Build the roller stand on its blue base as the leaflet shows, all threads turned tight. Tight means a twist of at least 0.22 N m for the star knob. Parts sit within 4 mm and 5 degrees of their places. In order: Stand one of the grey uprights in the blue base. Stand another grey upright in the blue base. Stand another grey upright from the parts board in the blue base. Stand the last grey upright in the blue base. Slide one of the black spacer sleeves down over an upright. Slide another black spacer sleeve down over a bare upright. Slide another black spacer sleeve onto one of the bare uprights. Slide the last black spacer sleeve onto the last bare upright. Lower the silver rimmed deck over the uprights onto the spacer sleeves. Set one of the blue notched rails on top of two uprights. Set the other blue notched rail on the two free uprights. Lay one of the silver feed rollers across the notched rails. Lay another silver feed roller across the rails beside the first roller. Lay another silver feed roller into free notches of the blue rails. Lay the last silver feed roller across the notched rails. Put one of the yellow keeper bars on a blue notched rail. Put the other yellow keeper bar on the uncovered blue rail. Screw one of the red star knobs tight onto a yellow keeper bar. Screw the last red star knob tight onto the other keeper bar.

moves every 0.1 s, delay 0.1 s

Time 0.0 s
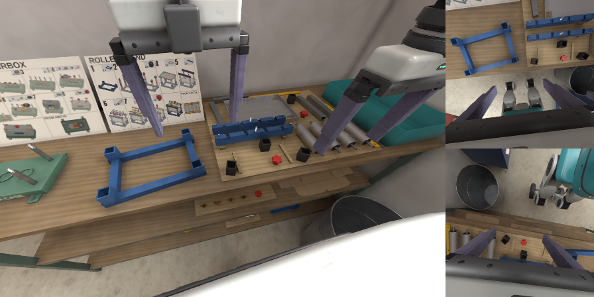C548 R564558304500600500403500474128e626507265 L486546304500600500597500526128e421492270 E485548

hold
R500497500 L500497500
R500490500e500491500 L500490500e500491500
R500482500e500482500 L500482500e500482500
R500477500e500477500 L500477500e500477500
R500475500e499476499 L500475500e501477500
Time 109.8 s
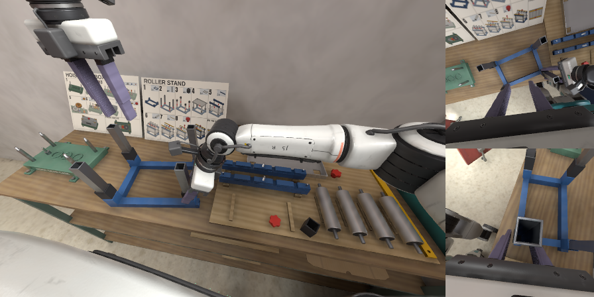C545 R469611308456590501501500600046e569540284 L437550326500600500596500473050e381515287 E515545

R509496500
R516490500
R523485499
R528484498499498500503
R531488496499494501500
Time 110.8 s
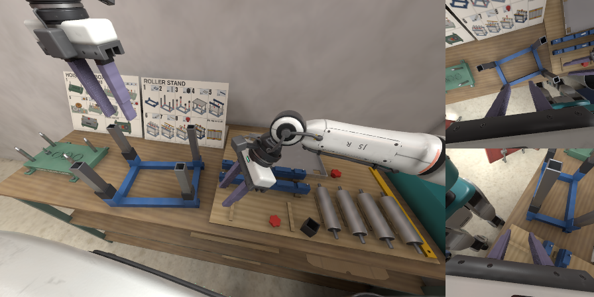C545 R502605302452587489480502598049e596542274 L437550326501600500596500473050e381515287 E515545

R558506483498484504500
R559506483497484504500e529504471
R560505484497484504500
R560504485498484504500
R560504484498484504500
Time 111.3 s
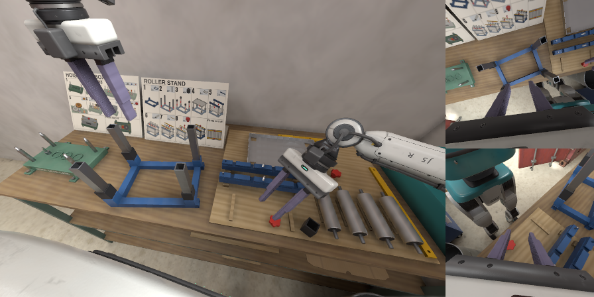C545 R534608294451582471452502588049e615546257 L437550326501600500596500473050e381515287 E515545

R558505485497485504500
R552506486497486503500
R542506489498487502500
R528506493499491501500
R516507496499495501500
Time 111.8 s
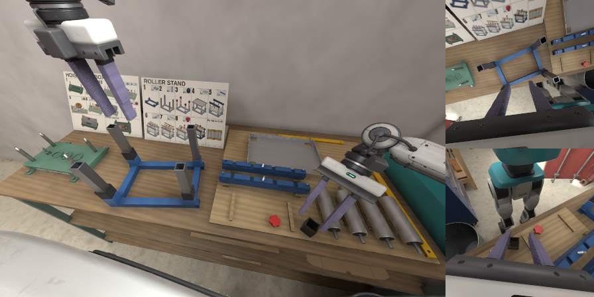C545 R561611286454578457431500572049e621548247 L437550326500600500596500473050e381515287 E515545

R507506498499497500500
R502504500
hold
hold
hold
R500506501
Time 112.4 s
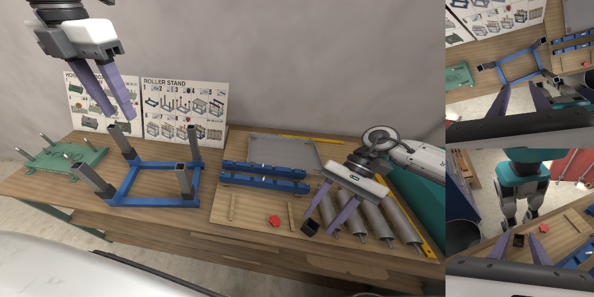C545 R564613286456577454428500570049e621549247 L437550326500600500596500473050e381515287 E515545

R499513502500499501500
R499520501e497505503
R500523500
R501519500
R500514500
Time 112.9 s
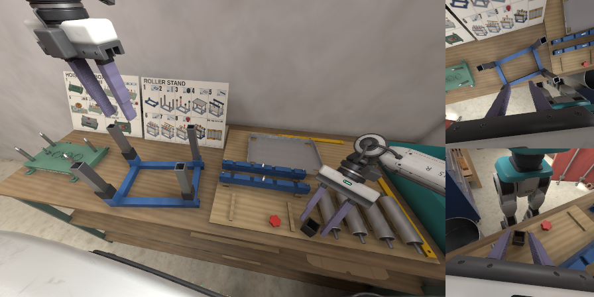C545 R564620286455576453428500569049e620552249 L437550326500600500596500473050e381515287 E515545

R500508500
R500504500500500500460
R500501501500501500460
R500500501500501500460
hold
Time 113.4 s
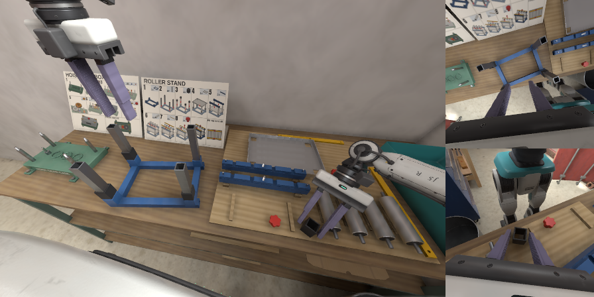C545 R564625286455576454428500570049e619554249 L437550326500600500596500473050e381515287 E515545

hold
R500500500500500500467
R500499500
R500492500
R500484500
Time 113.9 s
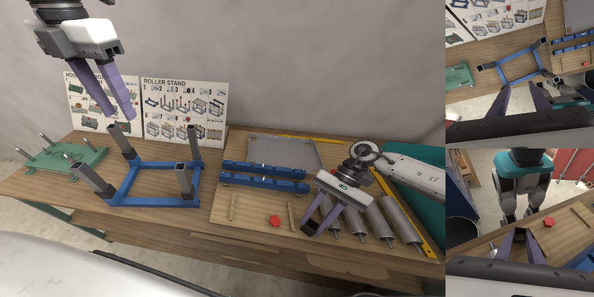C545 R564624286455576454428500570032e619554249 L437550326500600500596500473050e381515287 E515545

R500478499
R499476500
R493480505499502500500
R484486509498504500500
R472484517498507500500
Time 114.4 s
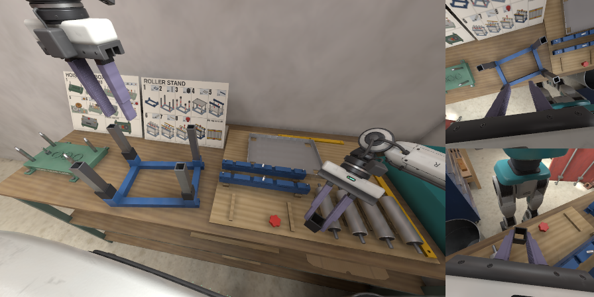C545 R563614287454576454429500571032e620550249 L437550326500600500596500473050e381515287 E515545

R462480524498509500500
R456476527497510500500e482493525
R454474528498510500500e480490526
R453473528499510500500e479489525
R453473529499511500500
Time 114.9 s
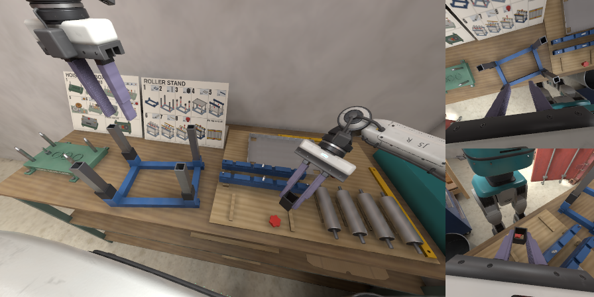C545 R543603299448575458441504581032e612547260 L437550326500600500596500473050e381515287 E515545

R454472529499511500500
R455472529500511500500
R455472530500512499500
R454473530501512499500
R454474530502512500500
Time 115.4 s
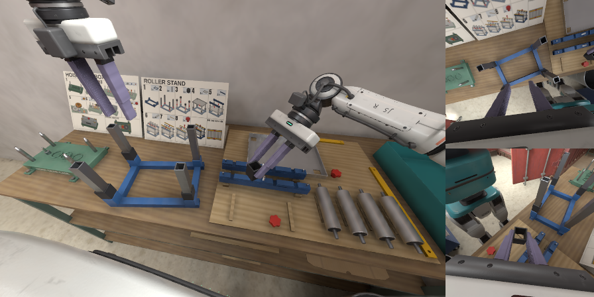C545 R517587315441575468459506591032e597540273 L437550326500600500596500473050e381515287 E515545

R455474531502512500500
R455475533502512500500e464481515
R454477534502512500500e461480513
R454479534503512500500
R455482535503512500500
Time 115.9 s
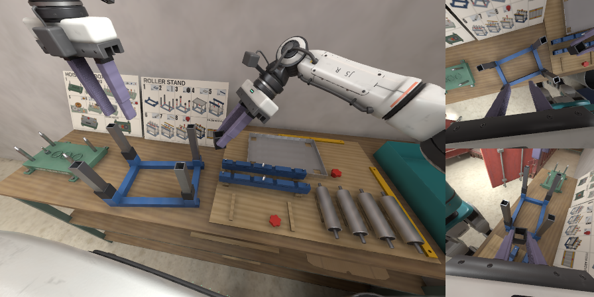C545 R492573332437576484480505598032e578531282 L437550326500600500596500473050e381515287 E515545

R459488533503511500500
R465493530503510500500
R476497521502507500500
R486500513502504500500
R494502508501503500500
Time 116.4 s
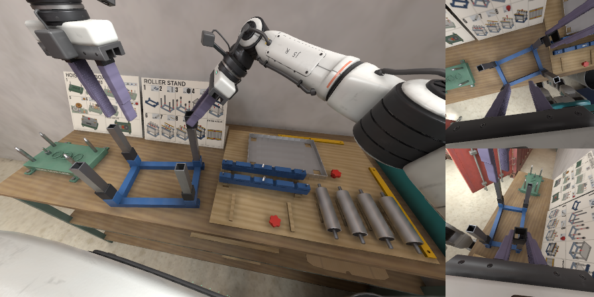C545 R472567348435576498498501600032e553526285 L437550326500600500596500473050e381515287 E515545

R498502504
R499502502
hold
hold
hold
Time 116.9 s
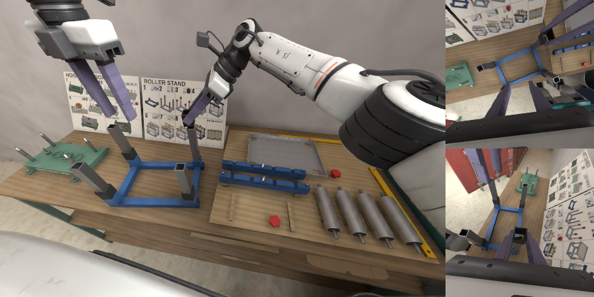C545 R470568350435576500501500600032e549527285 L437550326500600500596500473050e381515287 E515545

hold
R501502500501501500500
R502504499
R502507499
R501508500
R500510500
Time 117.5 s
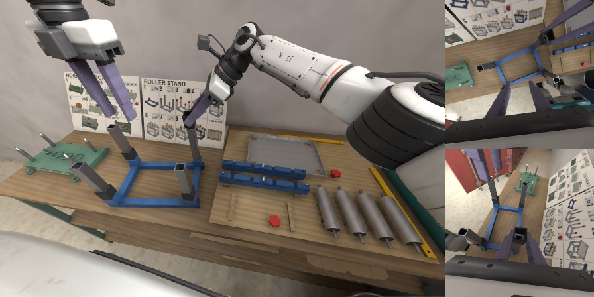C545 R470570350435576502502499600032e552528285 L437550326500600500596500473050e381515287 E515545

R500513500
R500523500
R500532500
R500537500
R500538500
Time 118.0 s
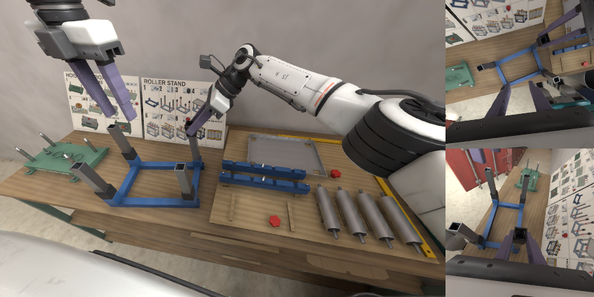C545 R470580350435576501502500600032e554533286 L437550326500600500596500473050e381515287 E515545

R500537500
R500537500
R500538500
R500536500
R500529500
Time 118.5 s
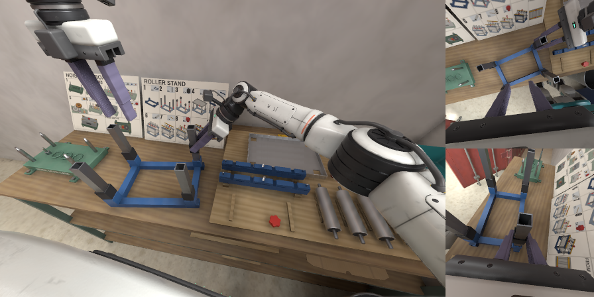C545 R470601350435576501502500600032e553545285 L437550326500600500596500473050e381515287 E515545

R500520500
R500511500
R501505500
R500502500
hold
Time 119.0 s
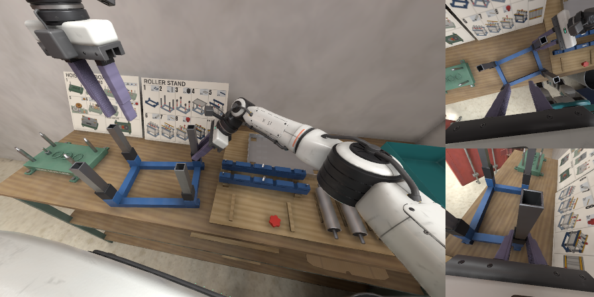C545 R470611350435576502502499600032e552550285 L437550326500600500596500473050e381515287 E515545

hold
R500500500500500500500
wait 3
R500500500500500500514
hold
hold
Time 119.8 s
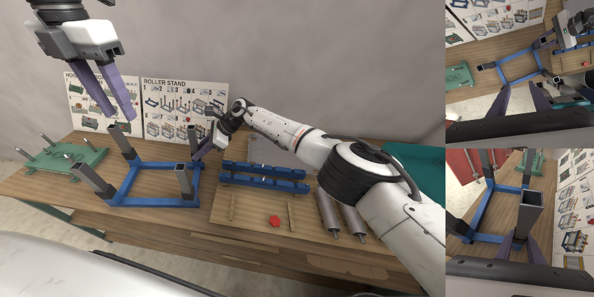C545 R470611350435576502502499600032e552550285 L437550326500600500596500473050e381515287 E515545

hold
hold
hold
R503499500
R509495500500500499500
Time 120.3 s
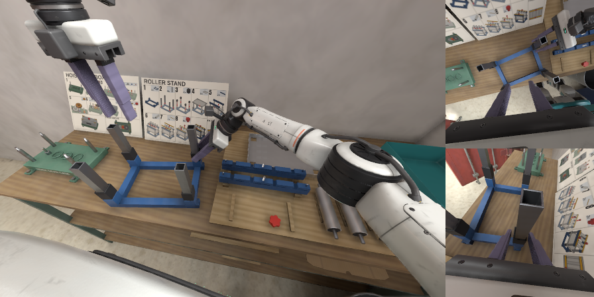C545 R470611350435576501502500600046e552550285 L437550326500600500596500473050e381515287 E515545

R517490500500500499478 L503502500500500500474
R524484499 L509505501
R531483500499503500500 L519511502501499500500
R538490502497510498500 L532519504503499499500
R545498504495517496500 L542526506504498499500
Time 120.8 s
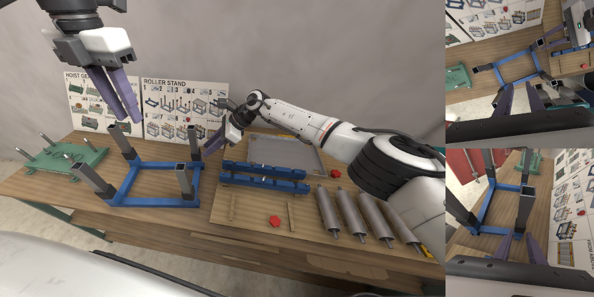C545 R483604350436577504506500600026e564546285 L443554327500600501597500474025e383515289 E515545

R555503505494522496500 L548530508505498499500
R563506506494524495500 L551532510506498499500e525496521
R565507505493525495500 L551532512506497498500e528496521
R564507505493525495500 L549533514507497498500
R565508506493524495500 L548533517507497498500
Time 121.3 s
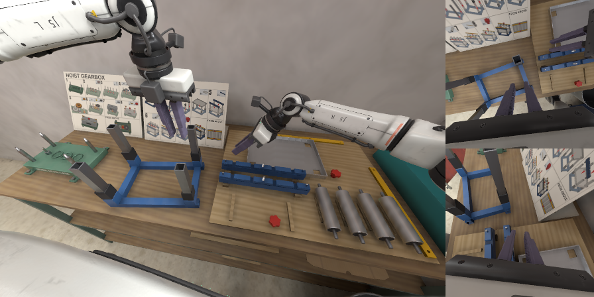C545 R515607353449584520548509587024e588540278 L469571332501599511598501479024e395513300 E515545

R566508505493523495500 L548533520507498497500
R566507505494524495500e522486485 L547533523507498497500
R566507504494524494500 L545533526507498498500
R566505504493524494500 L544533528506498499500
R566506504493524494500 L543533531505499498500
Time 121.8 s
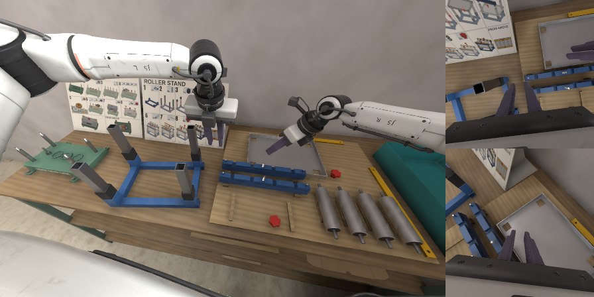C545 R551610356468590529582511556024e602534270 L495589344503597523599501483024e417517312 E515545

R567506504494524494500 L541532533505500498500
R566505503494524495500 L540531534505500499500e544518507
R566505502493524495500 L540531535505500499500e547519504
R564506502493523494500 L538530535505500499500
R559508502494522494500 L533528532504500499500
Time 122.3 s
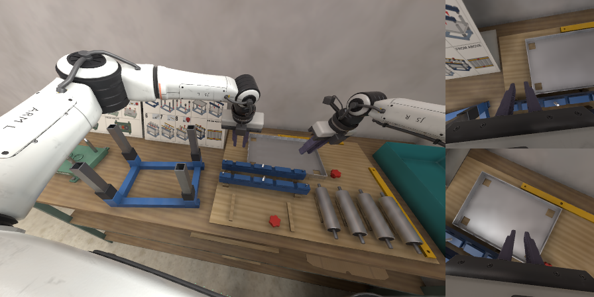C545 R587613357490596526599507512024e606532267 L517607361504595530599501483024e442527317 E515545

R548508501495520495500 L526523527503500499500
R531507501497514496500 L517515519
R515506500498508497500 L510509512502500499500
R506504500499504498500 L504504506
R502502501500502499500 L501502503
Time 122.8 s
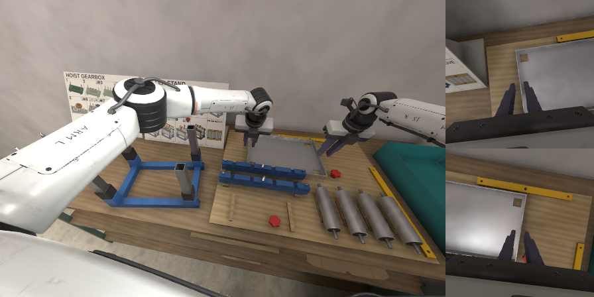C545 R606617357503598520599500485024e602535270 L528617371505594533599500484024e459537315 E515545

R501501500500501500500 L500501502501500500500
hold
hold
hold
R500505502 L499505501
R499510503 L500511501
